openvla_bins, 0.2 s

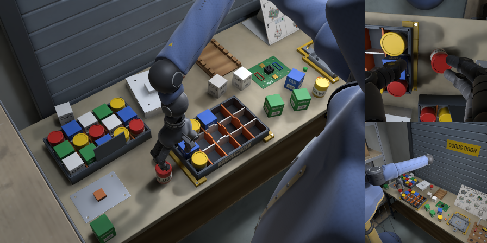R -22 110 1359, 0 61 79, -81 46 -36, 71, tips 0 -48 177, 15 46 178, -15 46 178. Base. Camera 1268, 0 -61 -79

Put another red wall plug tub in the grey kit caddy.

108 140 133 128 128 128 121 128 128 128 128 128 128 128 128 128 128 128 128
